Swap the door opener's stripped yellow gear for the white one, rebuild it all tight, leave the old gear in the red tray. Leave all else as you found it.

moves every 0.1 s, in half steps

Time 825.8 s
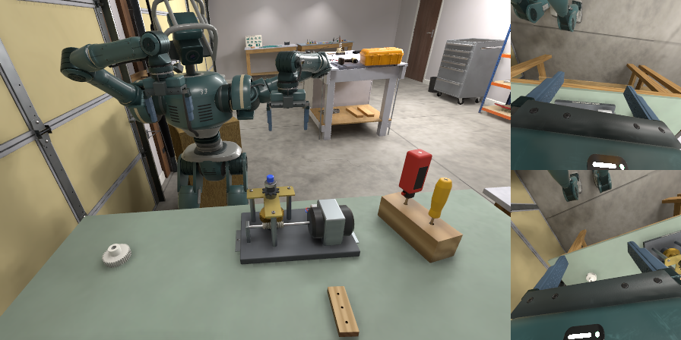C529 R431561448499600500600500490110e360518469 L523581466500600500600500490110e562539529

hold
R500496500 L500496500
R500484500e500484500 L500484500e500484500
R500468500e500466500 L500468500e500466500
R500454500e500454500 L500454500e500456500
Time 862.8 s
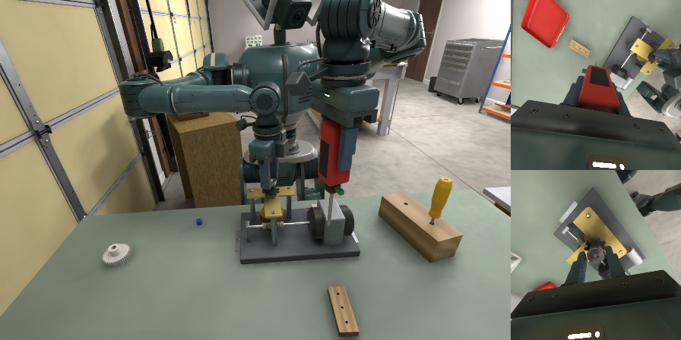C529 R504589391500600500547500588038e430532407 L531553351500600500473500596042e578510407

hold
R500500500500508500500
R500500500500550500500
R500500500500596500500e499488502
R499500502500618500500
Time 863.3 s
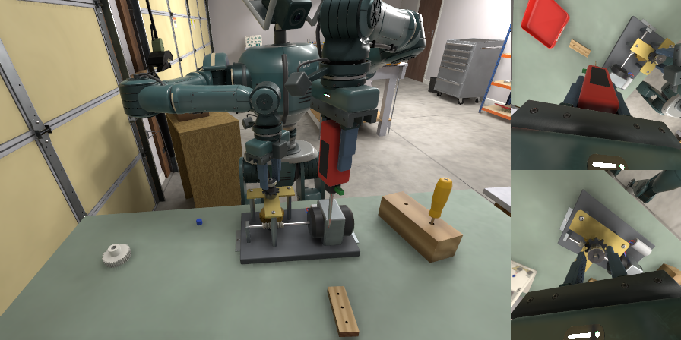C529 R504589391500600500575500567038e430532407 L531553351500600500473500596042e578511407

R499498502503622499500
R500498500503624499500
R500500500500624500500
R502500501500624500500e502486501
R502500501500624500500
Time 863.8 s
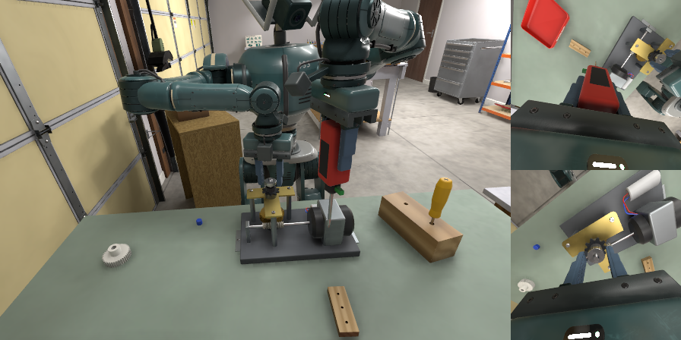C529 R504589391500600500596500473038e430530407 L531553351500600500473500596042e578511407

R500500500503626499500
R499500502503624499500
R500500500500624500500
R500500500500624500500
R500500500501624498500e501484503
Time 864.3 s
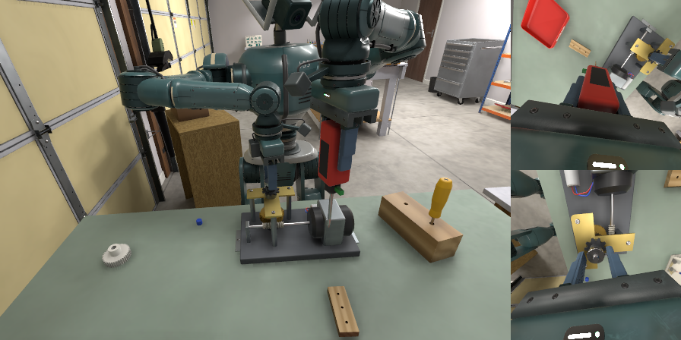C529 R504589391500600500506500400038e431528407 L531553351500600500473500596042e578511407

R500498500503624499500
R499498502502624501500
R500500500502624501500
R500500500500624500500
R500500500500624500500
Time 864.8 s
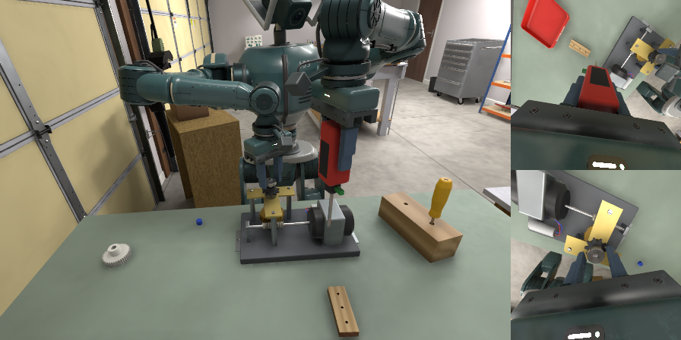C529 R504589391500600500413500451038e431525407 L531553351500600500473500596042e578511407

R499500502502624501500e504484502
R501500503502622501500
R502500501500624500500
R500500500500616500462
R500500500500574500500
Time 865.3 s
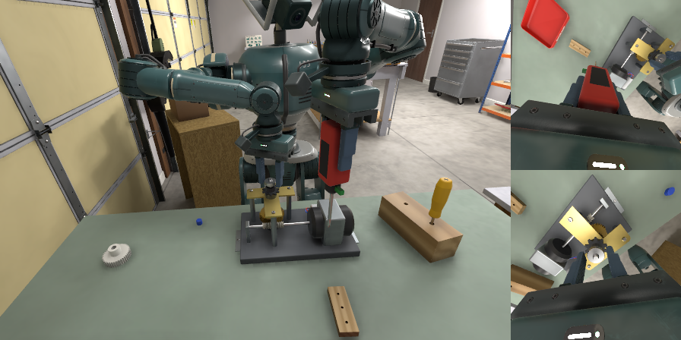C529 R504589391500600500417500556034e432522408 L531553351500600500473500596042e578511407

R500500500500528500500
hold
R500500500501492498500
R500500500500450500500
R500500500500404500500e498504499
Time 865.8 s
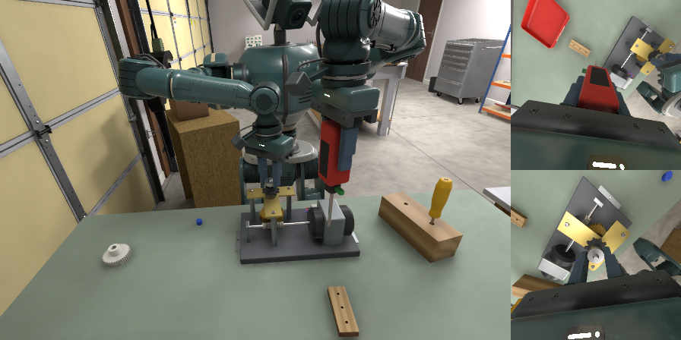C529 R504589391500600500416500555028e431522408 L531553351500600500473500596042e578511407

R500500500500382500500
R500500500498376499500
R500500500498376499500
R500500500498376499500
R500500500498376499500
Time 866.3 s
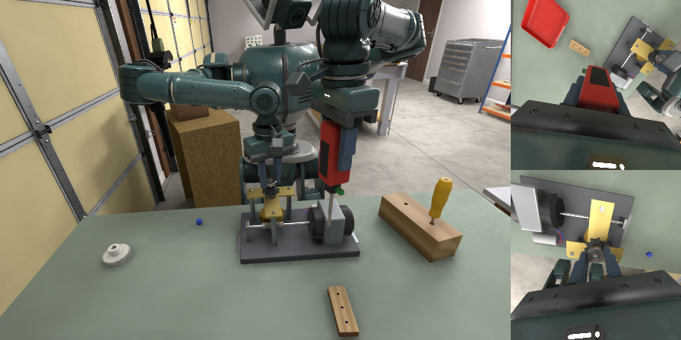C529 R504589391500600500413500451028e431525407 L531553351500600500473500596042e578510407

R500500500498376499500e496508500
R500500500498376499500
R500500500498376499500
R500500500498376499500
R500500500498376499500e497502501
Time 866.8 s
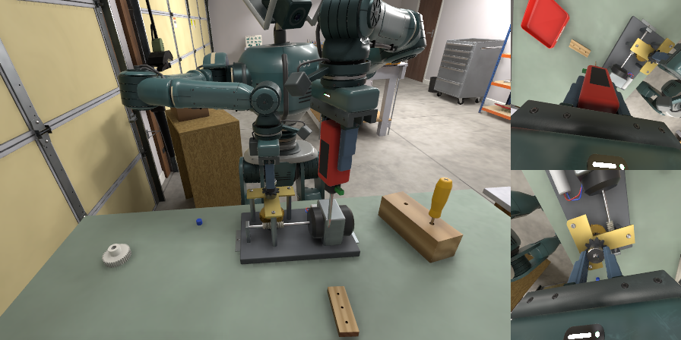C529 R504589391500600500496500400028e431528407 L531553351500600500473500596042e578510407

R500500500498376499500
R500500500498376499500
R500500500498376499500
R500500500496376498500
R500500500496376498500
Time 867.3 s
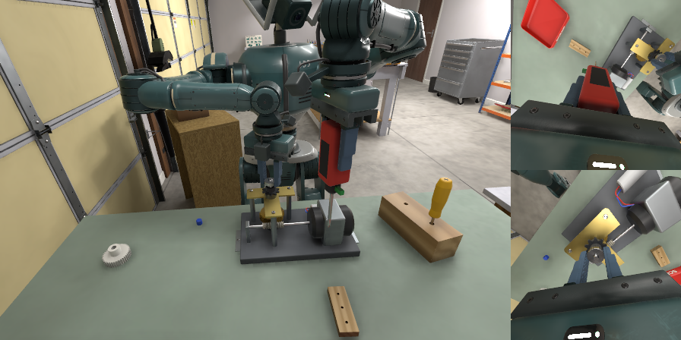C529 R504589391500600500593501463028e431530407 L531553351500600500473500596042e578510407

R500498500498376499500e497502501
R500496500500374500500
R500494500500374500500
R500494500498376499500
R500494500497384501500
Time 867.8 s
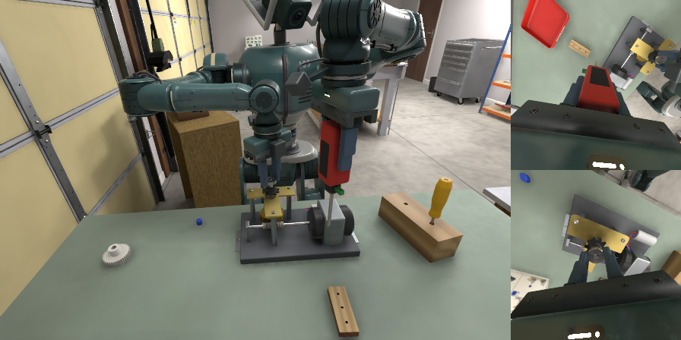C529 R504588391500600500580499559028e430532407 L531553351500600500473500596042e578510407

R499496502499426502500
R500498500500472500500
R500500500500496500500
hold
R499498502
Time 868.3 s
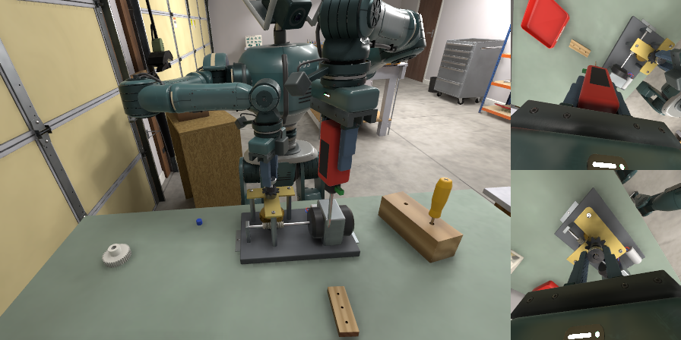C529 R504587391500600500547500588028e430532407 L531553351500600500473500596042e578510407

R500486500
R500472500e499482502
R500458500e501472503
R497454501
R487464498500506500500
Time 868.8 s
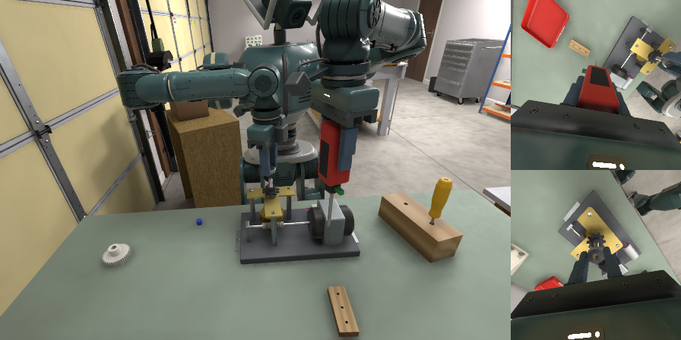C529 R503579391500600500548500588028e430528407 L531553351500600500473500596042e578510407

R472482493500516500500
R449510485500530500500
R430534480500542500500
R420550477500552500500
R420556477500560500500
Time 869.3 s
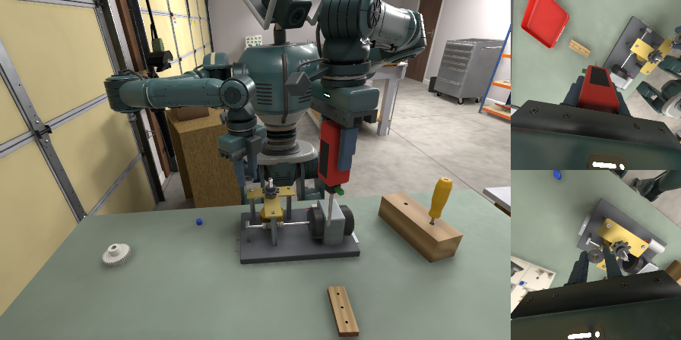C529 R487585386500600500575500566028e419530413 L530553351500600500473500596042e578510407

R421560478500566500500
R423562479500570500500e454524537
R423564479502572501500e456522538
R425564480500570500500e465524534
R425568480500570500500e467524533
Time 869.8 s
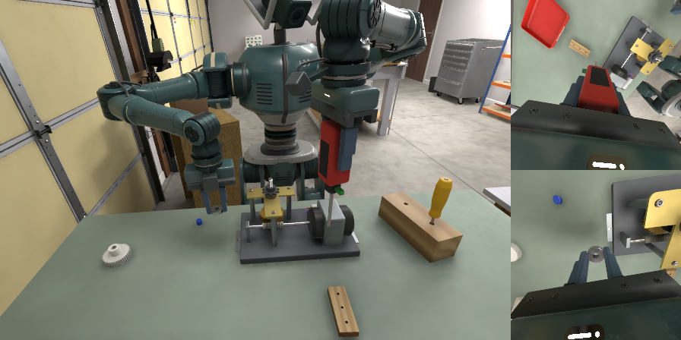C529 R467602381500600500600500508028e407538423 L531553351500600500473500596042e578510407

R430568480500566500500
R430570480500564500500
R435572482500558500500
R445574485500550500500
R459570488500538500500
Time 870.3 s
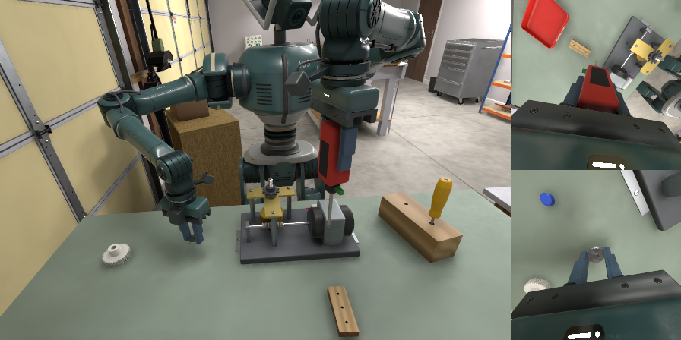C529 R450621376500600501590500457028e402544429 L530553351500600500473500596042e578510407

R477556493499522502500
R492542498
R502528501
R502520501
R502514501
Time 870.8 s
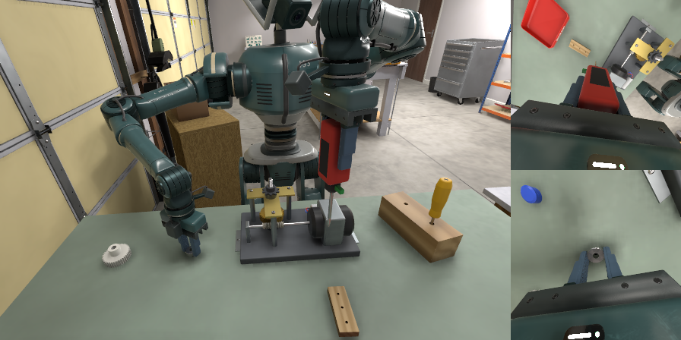C529 R448629375499600500587501451028e403548429 L531552351500600500473500596042e578510407

R502514501501500498500
hold
hold
R502508501
R502504501501498498513
R502502501
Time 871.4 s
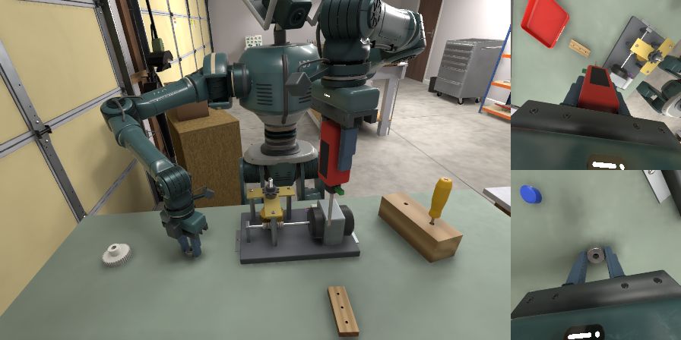C529 R448629375500600500587500451037e403548429 L531553350500600500473500596042e578511407

hold
hold
R500494500
R500482500
R500462500500504500497
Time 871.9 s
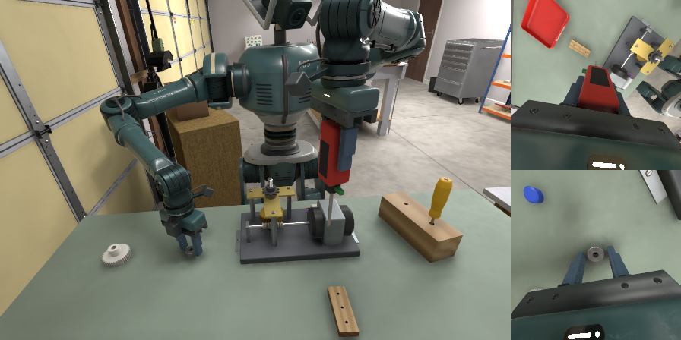C529 R449627375500600500587500451041e402548429 L530553350500600500473500596042e578510407

R508436502504520497500
R517416506510540494500
R533408510513554488500e499466497
R549410514514564487500
R561418518513572484500
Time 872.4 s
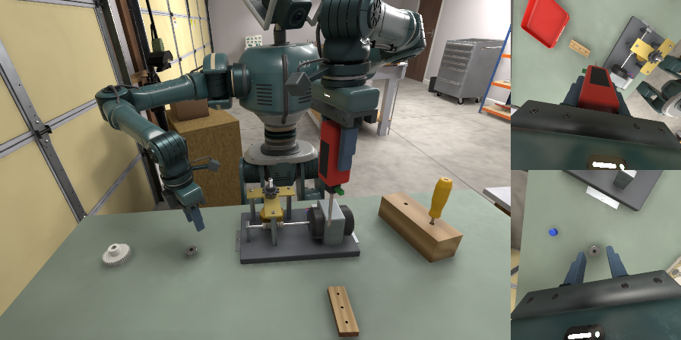C529 R457605377510599506558499419038e401541429 L531553351500600500473500596042e578511407

R570428520513576480500
R576434523509580478500
R580440523507580477500
R585444523504580475500
R587450524499580475500
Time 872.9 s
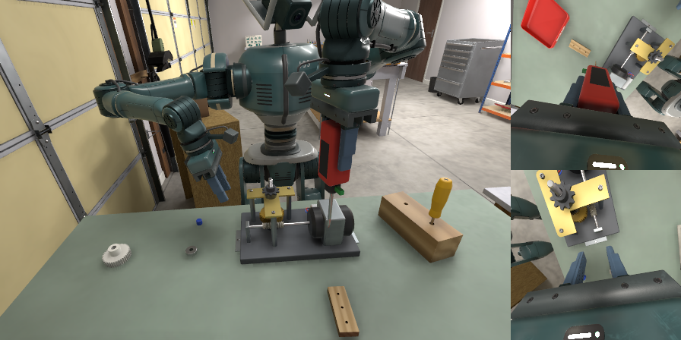C529 R476590383531595499497500400038e400538431 L531553351500600500473500596042e578510407

R588454525496578478500e501480498
R591460524495574479500e517476480
R593468525494566481500
R587482524492554485500
R563498517495538488500
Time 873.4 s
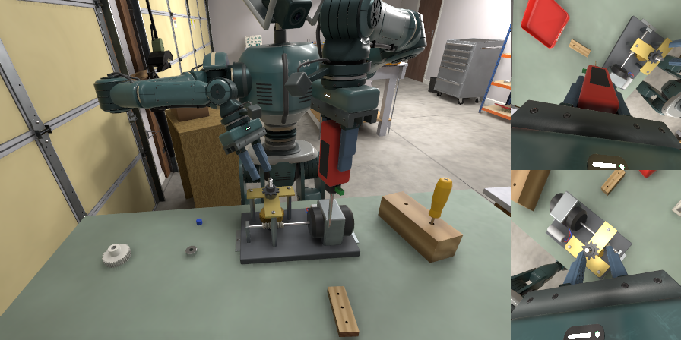C529 R501580390537588469437499423038e406533424 L531553351500600500473500596042e578510407

R537512510497526492500
R513512505
R504506502498504499500
hold
hold
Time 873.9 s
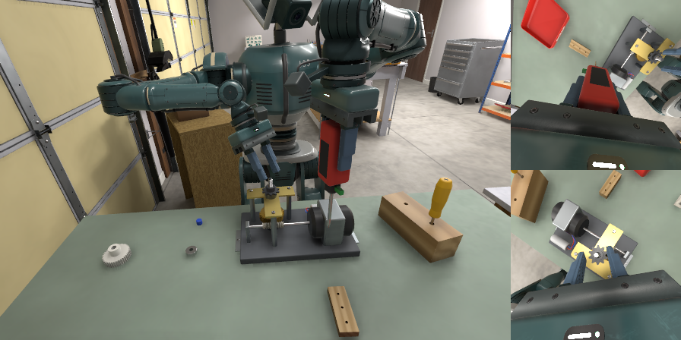C529 R504583390536586465430500428038e410534420 L531553351500600500473500596042e578510407

hold
R499520502
R500540500
R500548500
R502540501
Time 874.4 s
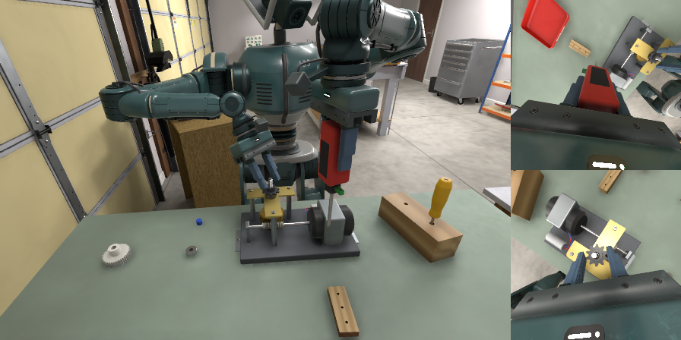C529 R504590390536586465431500428038e410538420 L531553351500600500473500596042e578510407

R499524502
hold
hold
R502498501500498500462
Re501494498
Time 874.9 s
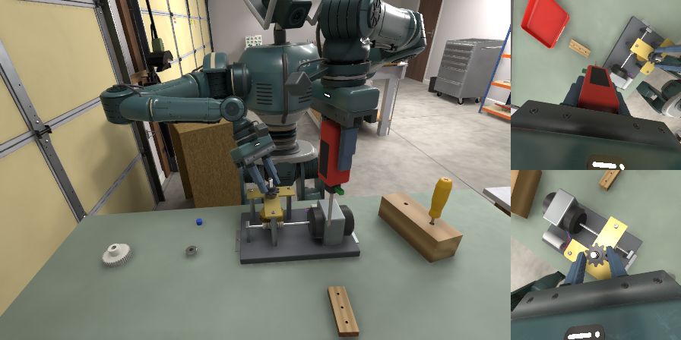C529 R504592391536587465431500428038e410539420 L531553351500600500473500596042e578510407

R500500500500500500500
hold
hold
hold
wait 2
R500474500
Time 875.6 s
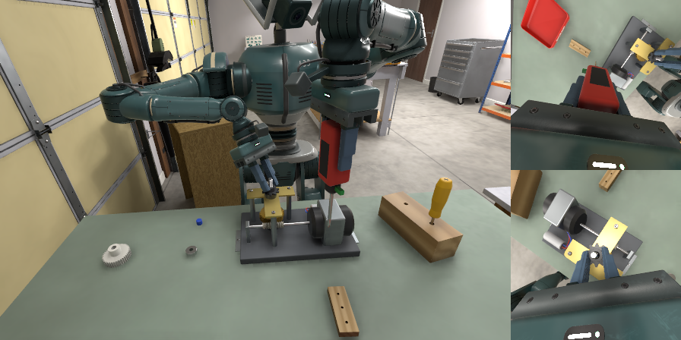C529 R504592390536586465431500428023e410539420 L531553351500600500473500596042e578510407

R500446500
R500424500
R497426501e499456506
R487452491e491470513
R472486479
